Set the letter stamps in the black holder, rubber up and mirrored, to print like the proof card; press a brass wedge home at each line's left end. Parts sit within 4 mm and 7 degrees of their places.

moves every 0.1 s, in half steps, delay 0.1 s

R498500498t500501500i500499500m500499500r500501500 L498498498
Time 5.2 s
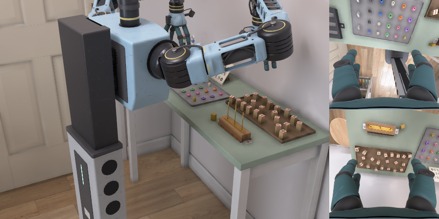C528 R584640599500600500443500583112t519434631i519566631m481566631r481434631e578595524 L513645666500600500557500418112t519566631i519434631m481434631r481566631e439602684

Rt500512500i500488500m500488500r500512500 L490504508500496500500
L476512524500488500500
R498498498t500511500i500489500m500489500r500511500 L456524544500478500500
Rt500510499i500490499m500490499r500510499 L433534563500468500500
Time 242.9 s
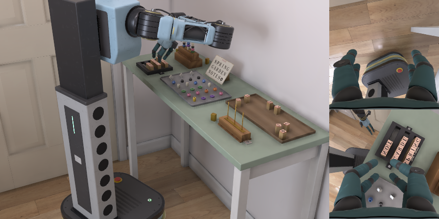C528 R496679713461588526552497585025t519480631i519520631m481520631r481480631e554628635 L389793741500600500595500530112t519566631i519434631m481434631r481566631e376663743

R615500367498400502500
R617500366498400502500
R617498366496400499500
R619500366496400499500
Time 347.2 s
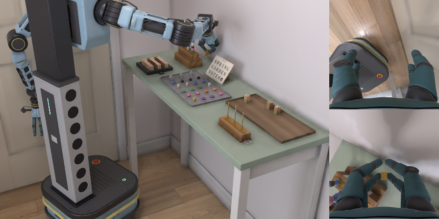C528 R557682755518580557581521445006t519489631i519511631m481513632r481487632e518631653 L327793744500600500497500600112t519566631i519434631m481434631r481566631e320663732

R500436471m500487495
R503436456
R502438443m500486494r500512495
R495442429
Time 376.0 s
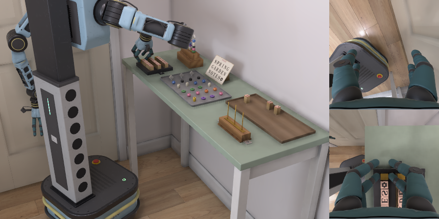C528 R469693751479588542590500544019t519482631i519518631m481518631r481482631e517637661 L327793744500600500497500600112t519566631i519434631m481434631r481566631e320663732

Rt500515494i500478491m500478491r500520491
Rt500504498i500495498m500494498r500505498
Rt500506498i500491497m500486495r500514495
Rt500494503i500509504m500499500r500500501
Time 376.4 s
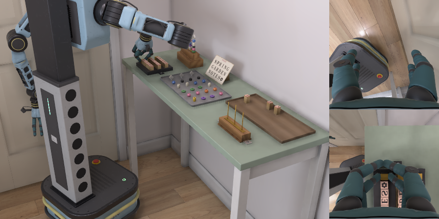C528 R469693752479588542590500544000t519491628i519506627m481515631r481485630e517637661 L327793744500600500497500600112t519566631i519434631m481434631r481566631e320663732

hold
Rm500498500
Rm500497500r500502500
Rm500496500r500502500
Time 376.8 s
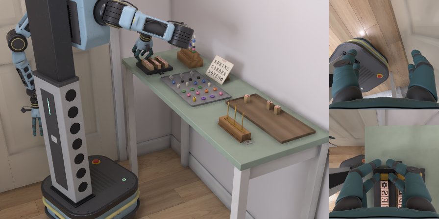C528 R469693751479588542590500544011t519486631i519513631m481516631r481484631e517637661 L327793744500600500497500600112t519566631i519434631m481434631r481566631e320663732

hold
R500498500m500496499r500503500
R500496500m500495499
hold
R498496500m500495498r500504499
Rm500495498
Rr500504498
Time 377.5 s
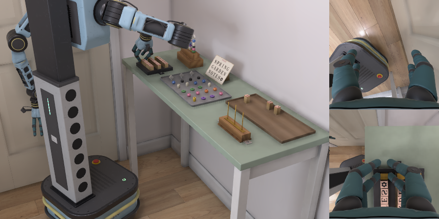C528 R469692752479588542590500544011t519486631i519514631m481516632r481484632e517637661 L327793744500600500497500600112t519566631i519434631m481434631r481566631e320663732

Rm500494498r500505498
Rt500497500i500503500m500497498r500502498
Rr500501498
hold
Rm500497498
Rt500496500i500504500m500501498r500498499
Rm500502498r500497499
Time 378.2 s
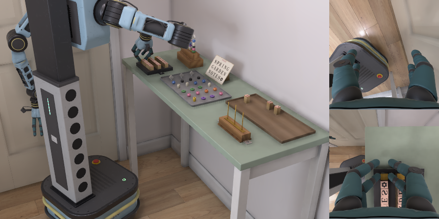C528 R469692752479588543590500544017t519483631i519516631m481516631r481484631e517637661 L327793744500600500497500600112t519566631i519434631m481434631r481566631e320663732

Rr500496499
R500500498t500499500m500502500r500497501
Rm500502501
hold
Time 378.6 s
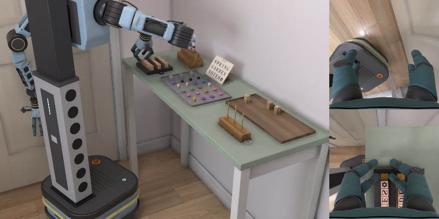C528 R469692751479588542590500544024t519480631i519520631m481519630r481480630e517636661 L327793744500600500497500600112t519566631i519434631m481434631r481566631e320663732

R500496498
R500480498m500501501
R500458498
R500428500e509468506
R500402498e514454503
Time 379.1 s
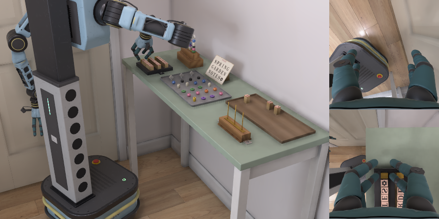C528 R470689751479588542590500544024t519480631i519520631m481520631r481480631e518635661 L327793744500600500497500600112t519566631i519434631m481434631r481566631e320663732

R504380491
R509374477t500494500i500506500m500506500r500494500
R520398455t500487500i500513500m500513500r500487500
R528432436
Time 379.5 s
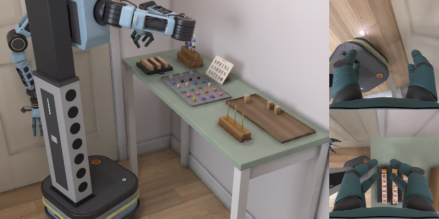C528 R470671750480588543590499544026t519479631i519521631m481521631r481479631e520627660 L327793744500600500497500600112t519566631i519434631m481434631r481566631e321663732

R530468435
R526488444
R515498466
R508500483
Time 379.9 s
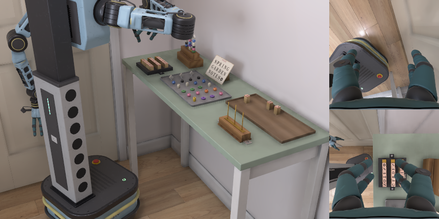C528 R475662740479588543590499544049t519467631i519532631m481532631r481468631e519622648 L327793744500600500497500600112t519566631i519434631m481434631r481566631e321663732

hold
hold
R500500500
hold
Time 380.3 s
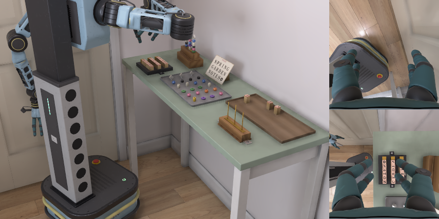C528 R476662738479588543590500544050t519467631i519533631m481533631r481467631e518621645 L327793744500600500497500600112t519566631i519434631m481434631r481566631e321663732

hold
hold
hold
hold
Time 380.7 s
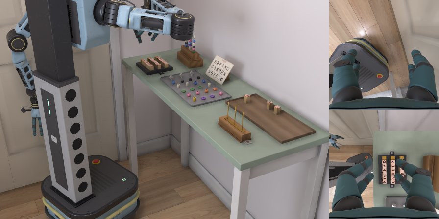C528 R476662738479588542590500544050t519467631i519533631m481533631r481467631e518621645 L327793744500600500497500600112t519566631i519434631m481434631r481566631e321663732

hold
hold
hold
hold
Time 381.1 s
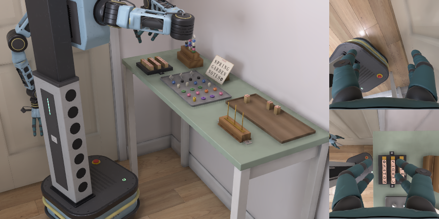C528 R476662738479588542590500544050t519467631i519533631m481533631r481467631e518621645 L327793744500600500497500600112t519566631i519434631m481434631r481566631e321663732

done
